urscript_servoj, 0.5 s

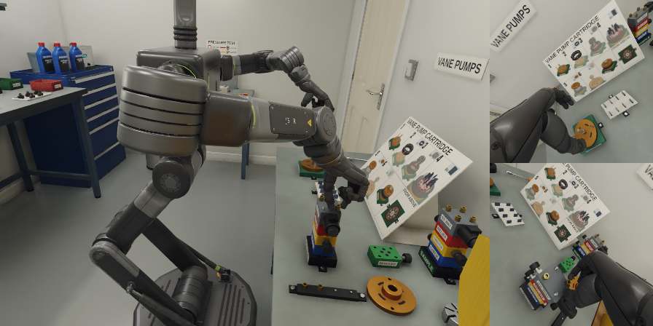R joints 121 73 -129 125 68 -45 38, 420 -274 173, 0 -1 -100, 93 37 0, 7, tips 15 31 124, 16 62 125, 6 43 74, -10 40 66, -22 40 59. L joints 94 58 -82 132 62 -85 73, 413 189 247, 0 0 -100, -100 2 0, 72, tips 15 -3 125, 23 -90 126, 6 -91 126, -10 -40 66, -22 -39 59. Torso joints 316. Base. Camera 245 -865 530, -7 91 -41, 99 9 4
servoj([2.1088, 1.2748, -2.2546, 2.1760, 1.1821, -0.7898, 0.6684]) # right
rq_move(237) # right
set_thumb([0.015, 0.031, 0.124]) # right
set_index([0.016, 0.062, 0.125]) # right
set_middle([0.006, 0.043, 0.074]) # right
set_ring([-0.010, 0.040, 0.066]) # right
set_little([-0.022, 0.040, 0.059]) # right
servoj([1.6353, 1.0132, -1.4378, 2.3017, 1.0770, -1.4842, 1.2733]) # left
rq_move(62) # left
set_thumb([0.015, -0.003, 0.125]) # left
set_index([0.023, -0.090, 0.126]) # left
set_middle([0.006, -0.091, 0.126]) # left
set_ring([-0.010, -0.040, 0.066]) # left
set_little([-0.022, -0.039, 0.059]) # left
set_torso([0.316])
set_base([0.000, 0.000, 0.0000])

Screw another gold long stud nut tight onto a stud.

servoj([1.9320, 1.2462, -2.0636, 1.8885, 2.0266, -0.8337, -0.7134]) # right
rq_move(238) # right
set_index([0.015, 0.062, 0.125]) # right
set_ring([-0.010, 0.040, 0.065]) # right
set_little([-0.021, 0.039, 0.060]) # right
servoj([1.6379, 1.0127, -1.4363, 2.3016, 1.0797, -1.4862, 1.2727]) # left
set_thumb([0.015, -0.002, 0.125]) # left
set_index([0.023, -0.091, 0.126]) # left
set_little([-0.021, -0.039, 0.059]) # left
set_torso([0.315])
set_base([0.000, 0.000, -0.0001])
